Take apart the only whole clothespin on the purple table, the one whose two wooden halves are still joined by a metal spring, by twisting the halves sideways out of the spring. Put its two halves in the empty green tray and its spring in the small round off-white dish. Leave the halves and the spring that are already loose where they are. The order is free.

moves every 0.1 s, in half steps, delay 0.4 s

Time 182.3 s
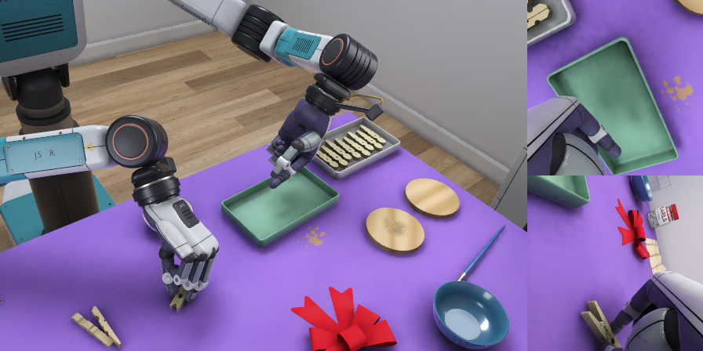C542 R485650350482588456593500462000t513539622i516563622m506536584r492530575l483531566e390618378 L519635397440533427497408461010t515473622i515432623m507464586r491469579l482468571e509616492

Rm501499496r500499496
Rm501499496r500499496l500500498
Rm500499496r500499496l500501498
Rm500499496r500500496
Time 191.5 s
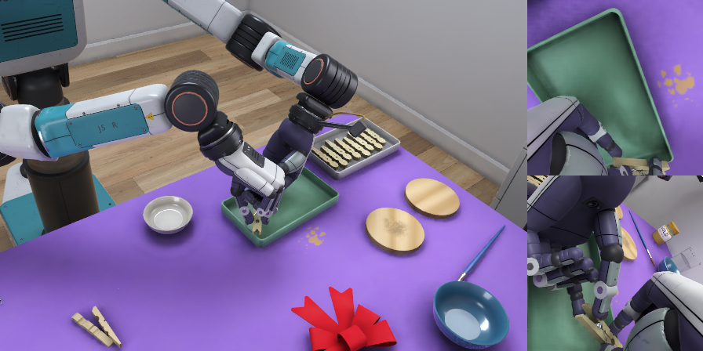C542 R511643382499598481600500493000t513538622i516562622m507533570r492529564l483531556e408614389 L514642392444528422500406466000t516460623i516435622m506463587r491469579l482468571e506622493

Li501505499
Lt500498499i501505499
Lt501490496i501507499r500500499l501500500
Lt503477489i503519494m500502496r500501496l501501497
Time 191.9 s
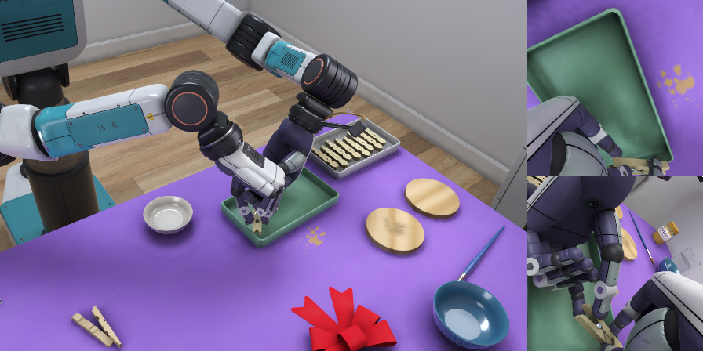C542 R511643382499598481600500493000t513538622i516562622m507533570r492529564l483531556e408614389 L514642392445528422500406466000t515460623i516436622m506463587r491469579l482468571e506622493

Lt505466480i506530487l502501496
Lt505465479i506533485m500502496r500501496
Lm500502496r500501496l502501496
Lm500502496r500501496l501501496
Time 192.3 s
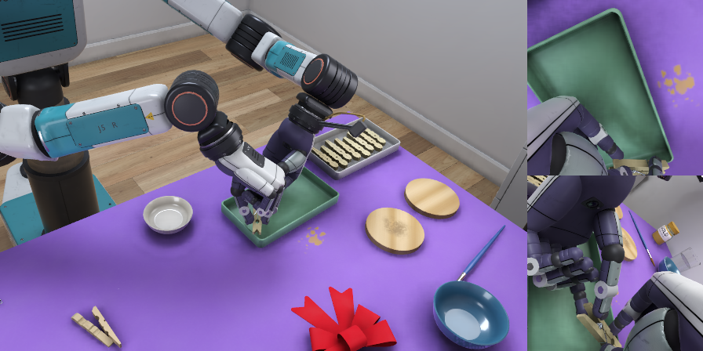C542 R511643382499598481600500493000t513538622i516562622m507533570r492529564l483531556e408614389 L514642392445528422500406466000t515460623i516440622m507463587r491469578l482468570e506622493

Lm500502496r500501496l501501496
Lm500502496r500501496l501501496
Lm500502496r500501496l501500497
Lm500501496r500501496l501500497
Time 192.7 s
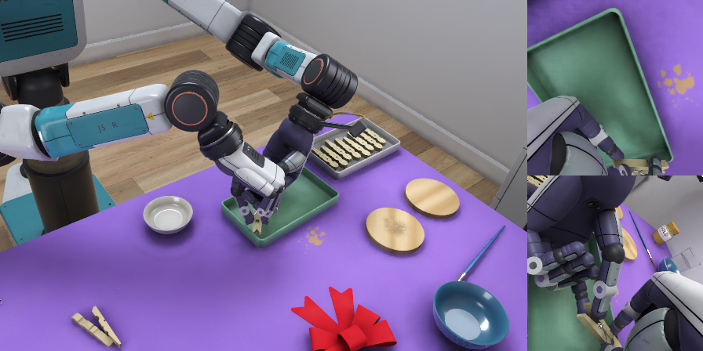C542 R511643382499598481600500493000t513538622i516562622m507533570r492529564l483531556e408614389 L514642392445528422500406466000t515459622i516441622m506464584r492470574l483469565e506622493

Lm500501496r500501496
hold
Lm501501496r500500496l500499499
hold
Lm501501496l500499499
Rt502510496i502489497 Lm500501496r500500497
Rt501504499i501496499
Rt500499500i500501500r499500500 Lt506466479m500501496
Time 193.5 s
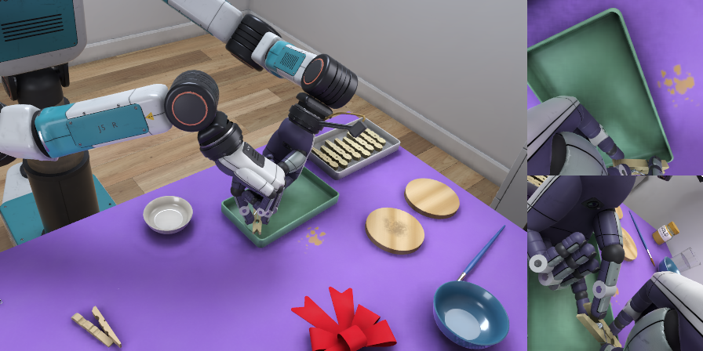C542 R511643382499598481600500493000t513538622i516562622m507533570r492529564l483531556e408614389 L514642392445528422500406466000t515459622i516441622m506465577r492472566l484470558e506622493

Rr500499500
Rt500499500i500501500r501500500
Ri500501500r500500499 Lm500501498
Rt500497499i500503500
Rt500492499i499507500m500500504r499500503l500499503
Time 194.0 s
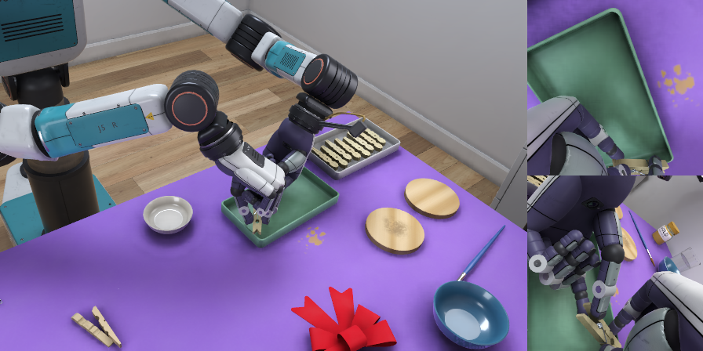C542 R511643382499598481600500493000t514537623i516563622m507533570r492529564l483531556e408614389 L514642392445528422500406466000t515458622i516441622m507466574r492472565l483469556e506622493

Rt501490500i499507501m500500507l499500508
Rm500502511r499502509l499500506
Rt501496500m499502509l499502509
Ri500499500r500500505
R498496502i500498500m500502504r500501504l500501507
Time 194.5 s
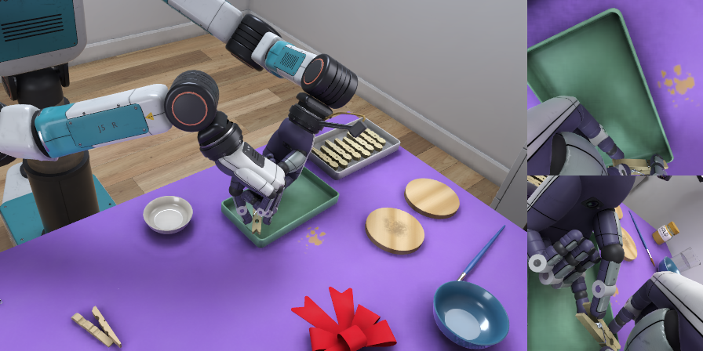C542 R511643382499598481600500493001t513533622i516567622m507532571r492529565l483531557e408614389 L514642392445528422500406466000t515458622i516441622m507467571r492472564l483469556e506622493

R498486500i500498500m500501503r500501503e499490492
R498476498500500498500i500498500m500501503l500501502 Le504494502
R498478496503506486500i500498500m500501503r500501501l500501501
R496484500506514476500
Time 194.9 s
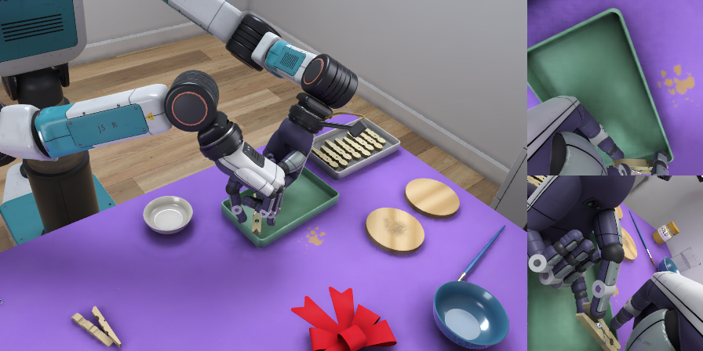C542 R511643382499598481600500493012t514526622i515572623m506534581r492530573l482531565e408614389 L514642392445528422500406466000t515458622i516441622m507467570r492472564l483469556e506622493

R492492499507516472500
R494490499507516470500
R494490501509516471500
R494492501509516471500
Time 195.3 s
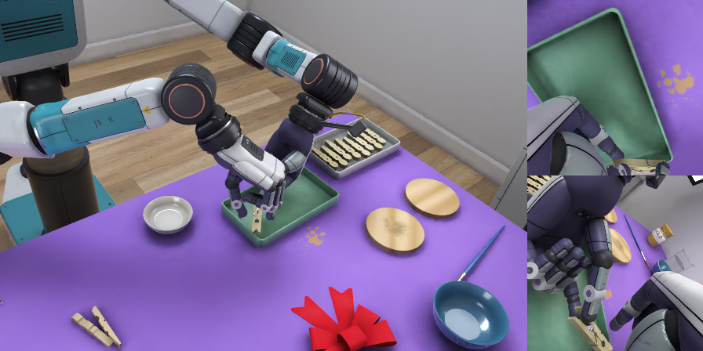C542 R511639381503598482600496491012t514526622i515570623m506535586r492531577l482532570e407613387 L514642392444528422500406466000t515458622i516441622m507467570r492472564l483469556e507621494

R496492500509516471500
R494492499507518470500
R494492501507518470500
R496492502507514472500
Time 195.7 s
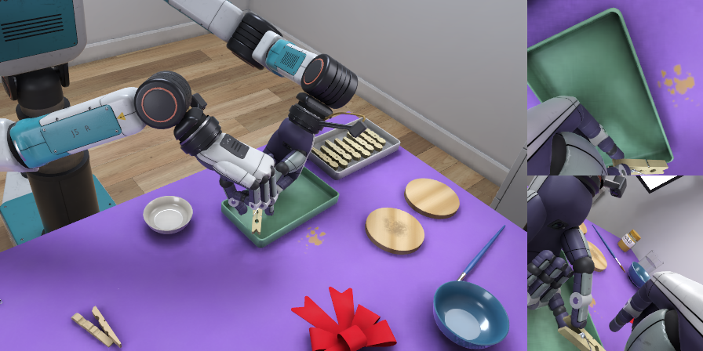C542 R511637381522597486595476478011t514526622i515569623m506536587r492532578l481532570e399622386 L514642392444528422500406466000t515458622i516441622m507467570r492472564l483469556e507621494

R498496502504508482500
hold
hold
hold
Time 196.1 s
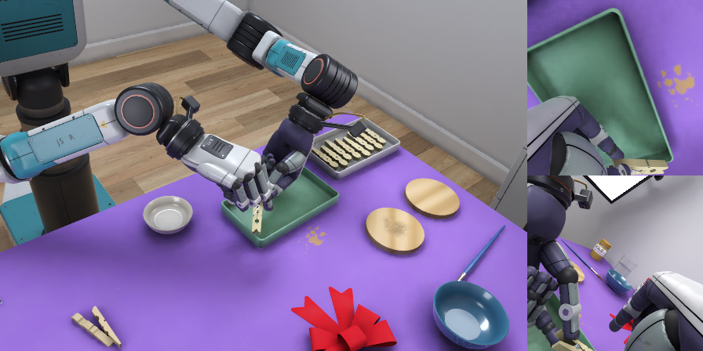C542 R510635381541590488583457464011t514526622i515569623m506536587r492532578l481532570e393632389 L514642392444528422500406466000t515458622i516441622m507467570r492472564l483469556e507621494

Rt505502501i500505500m500501501 Lt507467480
R498498500t528515498i500521499m499506514r499501506l500500502
Rt547533487i503551487m497547536r496523531l498505513
Rt546551470i508560474m497586527r492570538l487537532
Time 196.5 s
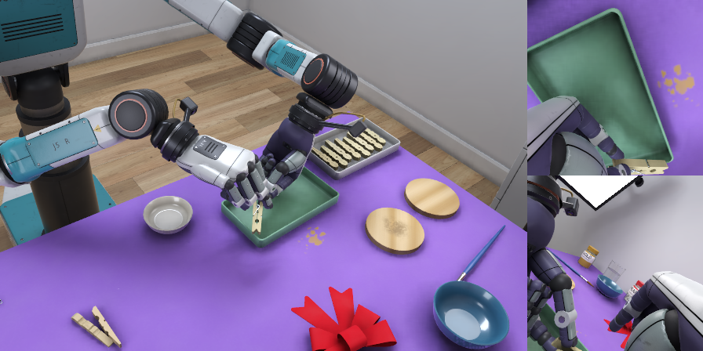C542 R510635382548587488578452461012t514526622i515569623m506536587r492532578l481532570e391635391 L514642392444528422500406466000t515458622i516441622m507467570r492472564l483469556e507621494

Rt522559459i508547472m499597499r492597514l479568523
Rt495551461i508523482r495585486l481575500
Rt486529479i505507493m501529483
Rt490508496i502498502m501506495l497521487
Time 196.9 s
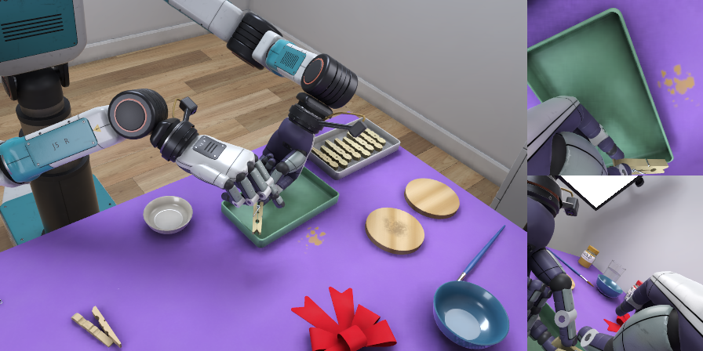C542 R510635381548587488578452461015t542538621i515592622m505546604r491535588l481533574e391635391 L514642392444528422500406466000t516458622i516441622m507467570r492472564l483469556e507621494

Rt496493507i495478518m500484511r500497503
Rt494479512i491448527m499439518r501462521l501488508
Rt483466510i493426520m501410498r505415511l509448514
Rt471457501i498435506m502416473r508407483l516428497
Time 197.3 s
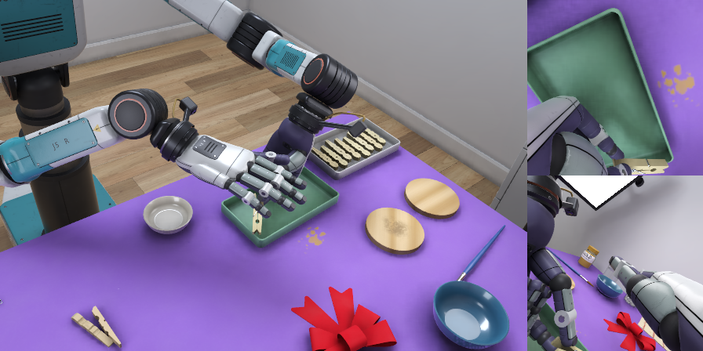C542 R510635381548587488578452461023t559602575i526638596m504642604r483637597l460613589e391635391 L514642392445528422500406466000t516458622i516441622m507467570r492472564l483469556e507621494

Rt473464495i501462498m501450464r507432463l518435475
Rt481475494i501485497m500484482l517468474
Rm501495491r501492485l508489482
Rt495496498i500496499
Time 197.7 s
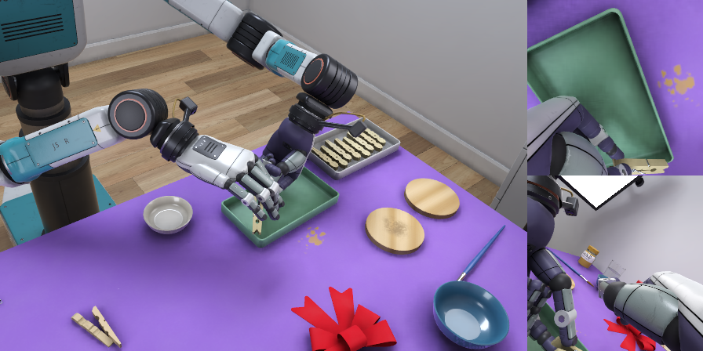C542 R510635381548587488578452461000t550584587i517590622m505586623r484599617l462598598e391635391 L514642392444528422500406466000t516458622i516441622m507467570r492472564l483469556e507621494

R500506500t497498498r500499498l500499497
R500516500t499499498r500500498l501499498
R500524500 L498500500
R500526500i500499500
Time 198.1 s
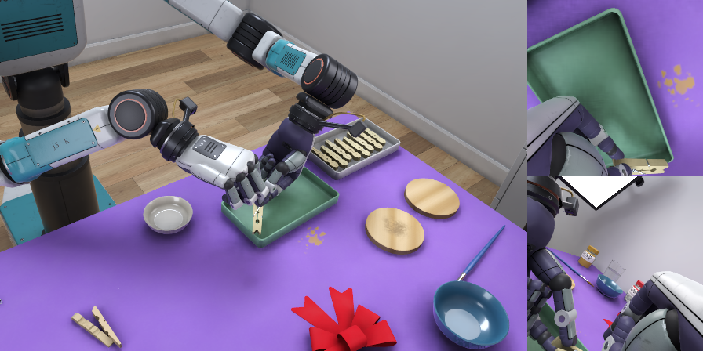C542 R510635381548587488578452461000t523546582i518552620m506537589r491532580l480533574e391635391 L514642392444528422500406466000t516458622i516441622m507467570r492472564l483469556e507621494

R500522500
R500516500
R498508500t499500500
R498502500
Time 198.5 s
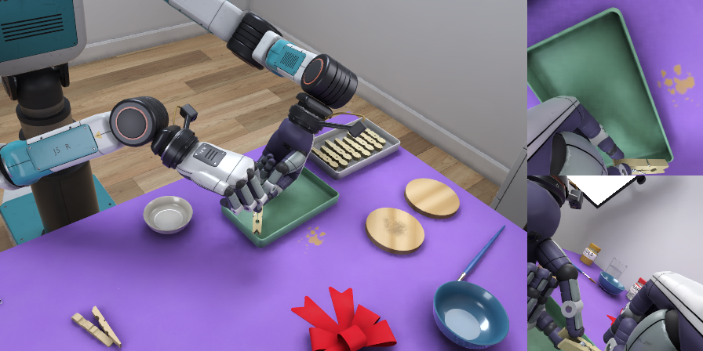C542 R510638381548587488578452461000t522545580i518550619m506536587r491532578l480532572e391636392 L514642392445528422500406466000t516458622i516441622m507467570r492472564l483469556e507621494

hold
hold
R500504500 L500498500
R500508500
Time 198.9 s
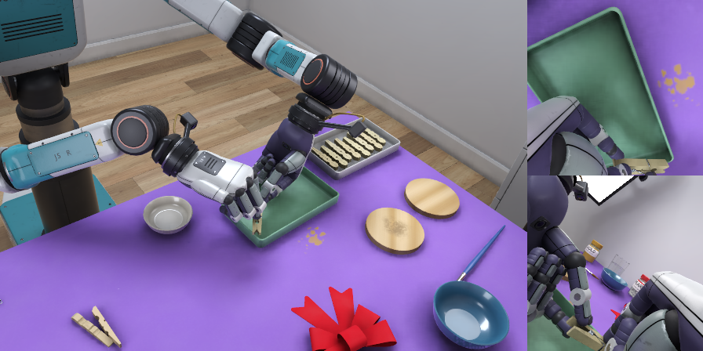C542 R510642381548587488578452461000t522545580i518550619m506536587r491532578l480532571e390638393 L514642392445528422500406466000t516458622i516441622m507467570r492472564l483469556e506621494

R500508500 L500496500
R500510500e498500496
R500514500
R500516500 L500496500
R500520500 L500494500t506467481i507533484
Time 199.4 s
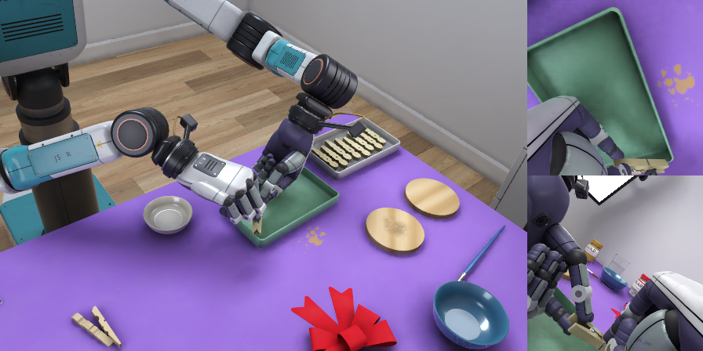C542 R510643381548587488578451461000t521545580i518550619m506536587r491532578l480532571e389638393 L514642392445528422500406466000t516458622i516441622m507467570r492472564l483469556e507621494

R500522500
R500522500
Ri501497499 L500496500t504470482i507535484
hold
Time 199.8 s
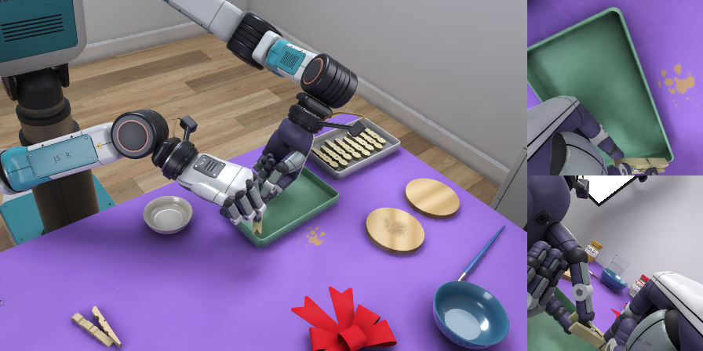C542 R510643381549586487578451461000t521545580i518550619m506536587r491532578l480532571e389638392 L514642392445528422500406466000t516458622i516440622m507467570r492472564l483469556e507621494

Ri501495499
hold
R500510502
R500504502i501493498 L500500500
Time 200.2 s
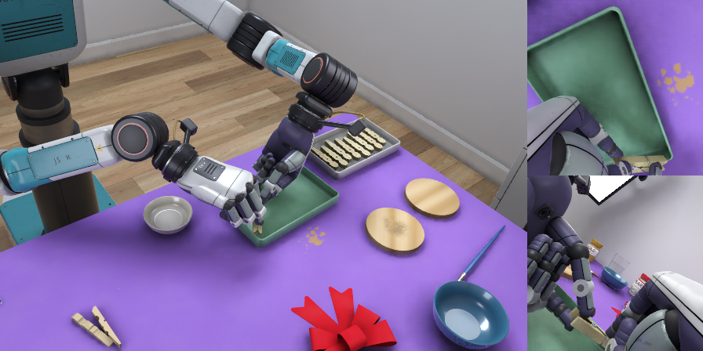C542 R511644381549586487578451461000t521545580i517555621m506536587r491532578l480532571e389639393 L514641392444528422500406466000t517456621i516439622m507467570r492472564l483469556e507621494

R500496502i501492498 L500502500i507536483
R498490502502500502500i501491497
R500486502504500504500i501491497 L500504500
R500488502505500511500i501492497 L500506500
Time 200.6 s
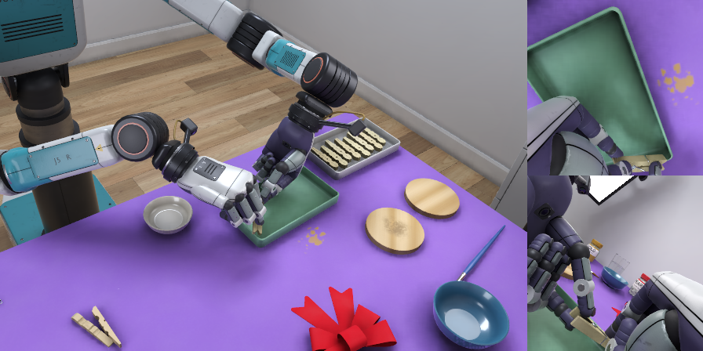C542 R511644381548587487578451461000t521545580i517555621m506536587r491532578l480532571e389639393 L514641392444528422500406466000t518456622i516439622m507467570r492472564l483469556e507621494

R500492502509500515500i500497499 L500508500t502471483
R498492502509500517500i500502501 L498510502
R498492502507500513500
R500494502503500506500i500503501
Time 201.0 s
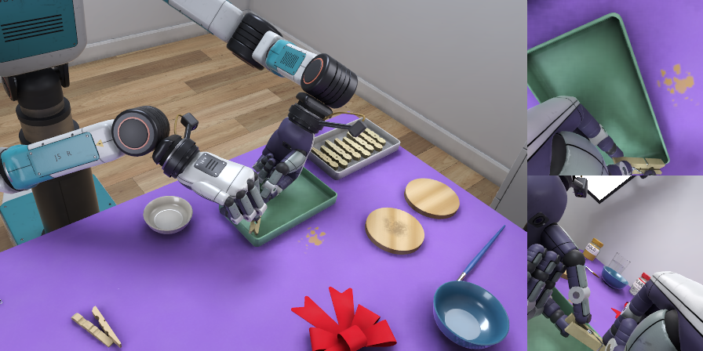C542 R510642381547588488579453460000t521545580i518548619m506536587r491532578l480532571e390637392 L514642392445528422500406466000t518457622i516439622m507467570r492472564l483469556e507621494

L500500500
hold
hold
L500488500
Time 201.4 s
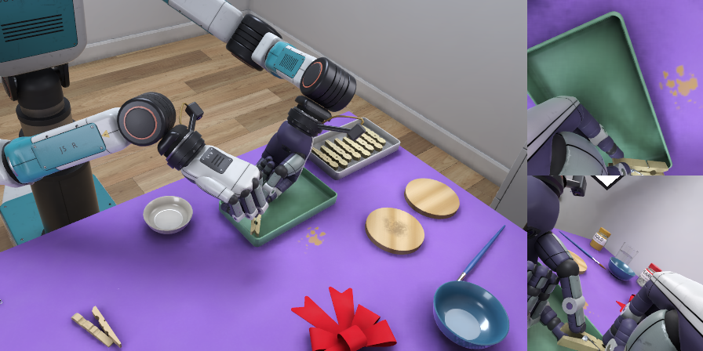C542 R510641381537593494583464458000t521544580i518548619m506536587r491532578l480532571e394633390 L514643392444528422500406466000t515457622i516440622m507467570r492472564l483469556e506622494

L500480500
hold
L498496502
R496500502 L496498500
